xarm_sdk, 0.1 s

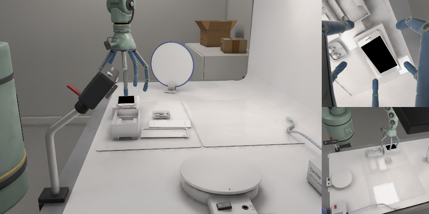R 571 80 110, 0 0 -100, 61 79 0, 135, tips 0 -75 192, 70 -23 192, 43 59 192, -43 59 192, -70 -23 192. Camera -144 -754 368, 70 65 -29, 67 -74 -1
arm.set_servo_cartesian([570.6, 80.4, 109.6, 179.9, -0.1, 142.5])
arm.set_gripper_position(630)
arm.move_thumb(0.0, -74.6, 191.6)
arm.move_index(69.6, -22.6, 191.7)
arm.move_middle(43.1, 59.3, 191.7)
arm.move_ring(-43.1, 59.4, 191.7)
arm.move_little(-69.7, -22.7, 191.7)

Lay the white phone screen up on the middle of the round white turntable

arm.set_servo_cartesian([567.0, 78.4, 100.6, 179.9, -0.1, 140.0])
arm.set_gripper_position(634)
arm.move_thumb(0.0, -75.3, 192.0)
arm.move_index(70.3, -22.9, 191.5)
arm.move_middle(43.7, 59.7, 191.5)
arm.move_ring(-43.8, 59.7, 191.5)
arm.move_little(-70.4, -22.9, 191.5)
